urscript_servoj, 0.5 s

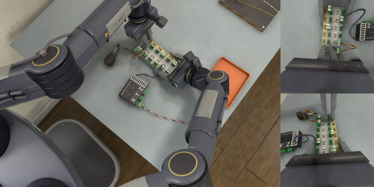R joints 20 80 28 48 5 63 72, 628 -72 18, -4 80 -59, 100 5 0, 70. L joints -34 90 -76 52 -101 -77 -104, 637 23 50, 2 -29 -96, -100 -5 0, 14. Torso joints 539. Camera 339 -221 863, 17 16 -97, 69 -72 0
servoj([0.3456, 1.4049, 0.4803, 0.8385, 0.0942, 1.1038, 1.2598]) # right
rq_move(94) # right
servoj([-0.5952, 1.5787, -1.3330, 0.9148, -1.7562, -1.3459, -1.8221]) # left
rq_move(223) # left
set_torso([0.539])

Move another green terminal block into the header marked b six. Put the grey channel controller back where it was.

servoj([0.3447, 1.4107, 0.4726, 0.8419, 0.0859, 1.0871, 1.2587]) # right
rq_move(117) # right
servoj([-0.5964, 1.5759, -1.3355, 0.9125, -1.7593, -1.3502, -1.8176]) # left
rq_move(198) # left
